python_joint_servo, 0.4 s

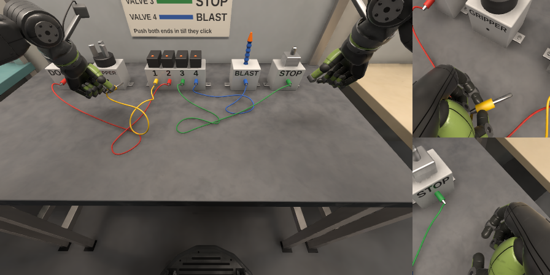R joints 98 57 -72 98 76 -101 108, 525 -298 130, 14 44 -88, 45 -83 -34, 12, tips 17 27 107, 18 67 108, 7 43 74, -10 40 66, -22 39 59. L joints 115 56 -106 91 92 -78 102, 549 289 81, 6 -54 -84, -50 -74 45, 2, tips 18 -35 105, 18 -58 107, 7 -45 63, -11 -44 55, -22 -42 51. Torso joints 306. Base. Head 0 49. Camera 100 0 391, 65 0 -76, 0 -100 0
right.servo_j([1.708, 0.988, -1.260, 1.706, 1.330, -1.771, 1.883])
right.gripper.move(0.012)
right.move_thumb(0.017, 0.027, 0.107)
right.move_index(0.018, 0.067, 0.108)
right.move_middle(0.007, 0.043, 0.074)
right.move_ring(-0.010, 0.040, 0.066)
right.move_little(-0.022, 0.039, 0.059)
left.servo_j([2.005, 0.973, -1.853, 1.593, 1.602, -1.363, 1.782])
left.gripper.move(0.002)
left.move_thumb(0.018, -0.035, 0.105)
left.move_index(0.018, -0.058, 0.107)
left.move_middle(0.007, -0.045, 0.063)
left.move_ring(-0.011, -0.044, 0.055)
left.move_little(-0.022, -0.042, 0.051)
torso.move(0.306)
base.move(0.000, 0.000, 0.000)
head.move(0.000, 0.856)

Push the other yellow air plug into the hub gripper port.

right.servo_j([1.707, 0.989, -1.260, 1.707, 1.329, -1.770, 1.883])
right.gripper.move(0.013)
right.move_index(0.017, 0.067, 0.107)
right.move_ring(-0.010, 0.040, 0.065)
right.move_little(-0.021, 0.039, 0.059)
left.servo_j([1.960, 0.965, -1.861, 1.349, 1.625, -1.380, 1.853])
left.gripper.move(0.000)
left.move_thumb(0.019, -0.042, 0.102)
left.move_index(0.020, -0.050, 0.103)
left.move_little(-0.022, -0.041, 0.051)
torso.move(0.307)
head.move(-0.002, 0.854)
